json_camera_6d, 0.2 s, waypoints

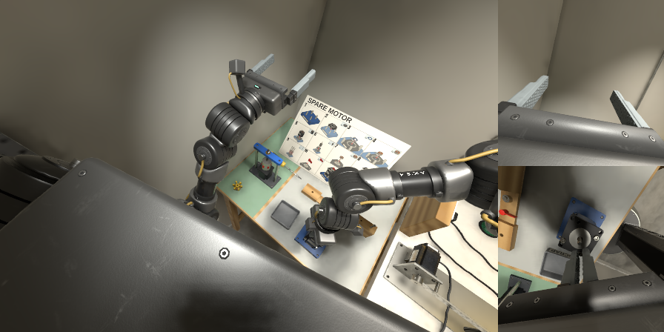R 218 227 631, 0 53 85, -5 85 -53, 7. L 96 -235 442, 68 -70 20, 71 56 -44, 110. Base. Camera 770, 0 -53 -85
{"right": {"position": [0.218, 0.227, 0.631], "rotation": [0.999, 0.043, -0.022, -0.049, 0.847, -0.530], "gripper": 0.007}, "left": {"position": [0.096, -0.235, 0.442], "rotation": [-0.195, -0.440, -0.876, 0.707, 0.556, -0.437], "gripper": 0.110}, "base": [0.000, 0.000, 0.000]}

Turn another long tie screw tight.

{"right": {"position": [0.218, 0.227, 0.631], "rotation": [0.984, 0.151, -0.090, -0.176, 0.835, -0.522], "gripper": 0.000}, "left": {"position": [0.096, -0.235, 0.441], "rotation": [-0.195, -0.440, -0.877, 0.707, 0.556, -0.437], "gripper": 0.110}, "base": [0.000, 0.000, 0.000]}
